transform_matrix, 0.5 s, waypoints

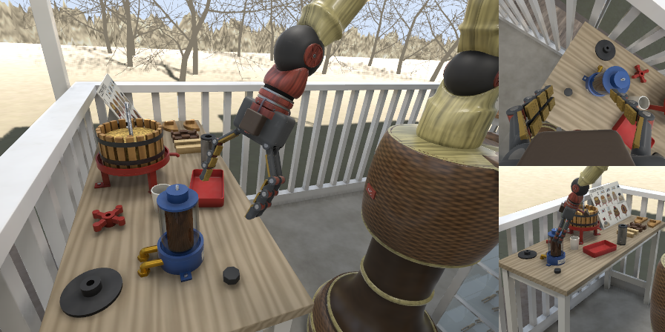R 638 311 213, 38 19 -91, 79 -58 20, 116. Camera 609 735 492, -1 -89 -45, -100 -2 6
matrix: 0.492 0.785 0.376 0.638 0.789 -0.585 0.188 0.311 0.368 0.204 -0.907 0.213; gripper: 0.116

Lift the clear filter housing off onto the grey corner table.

matrix: 0.656 0.555 0.512 0.660 0.525 -0.823 0.218 0.269 0.542 0.126 -0.831 0.221
